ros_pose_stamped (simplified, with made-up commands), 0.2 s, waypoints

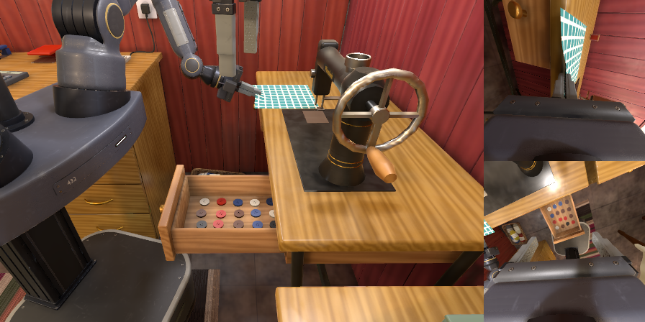R 443 48 1017, 0 0 -100, 0 -100 0, 110. L 368 510 771, 89 25 -38, 37 10 92, 2. Camera 559 -362 1130, -22 78 -58, 96 27 0
right_pose: {position: {x: 0.4428, y: 0.0482, z: 1.0175}, orientation: {x: 1.000, y: 0.000, z: -0.001, w: 0.001}}
right_gripper: {position: 0.1100}
left_pose: {position: {x: 0.3681, y: 0.5105, z: 0.7705}, orientation: {x: 0.503, y: 0.662, z: 0.444, w: 0.333}}
left_gripper: {position: 0.0017}

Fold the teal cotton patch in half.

right_pose: {position: {x: 0.4428, y: 0.0482, z: 1.0175}, orientation: {x: 1.000, y: 0.000, z: -0.001, w: 0.000}}
left_pose: {position: {x: 0.3715, y: 0.5111, z: 0.7776}, orientation: {x: 0.546, y: 0.721, z: 0.342, w: 0.257}}
left_gripper: {position: 0.0000}
